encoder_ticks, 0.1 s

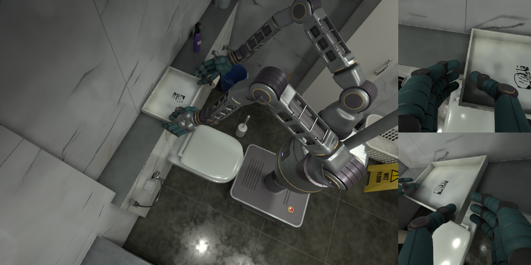R joints 23 57 -6 94 95 40 -43, 851 -249 942, 63 55 -55, 42 -83 -36, 40, tips 0 -39 232, 37 28 235, 0 29 234, -37 28 235. L joints -22 63 -25 105 23 -29 86, 881 135 947, 72 10 -69, 16 -99 3, 32, tips 0 32 232, 37 -27 234, 0 -28 235, -37 -30 235. Torso joints 236. Camera 515 681 2305, 12 -38 -92, -91 -42 5
2308,2700,1974,3122,3131,2504,1557,40,0,-39,232,37,28,235,0,29,234,-37,28,235,1799,2770,1769,3237,2308,1715,3022,32,0,32,232,37,-27,234,0,-28,235,-37,-30,235,236

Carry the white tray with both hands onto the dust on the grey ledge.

2308,2700,1974,3122,3132,2504,1555,39,0,-37,232,37,29,235,0,30,235,-37,29,235,1799,2770,1769,3237,2308,1715,3022,33,0,32,232,37,-28,234,0,-29,235,-37,-30,234,236
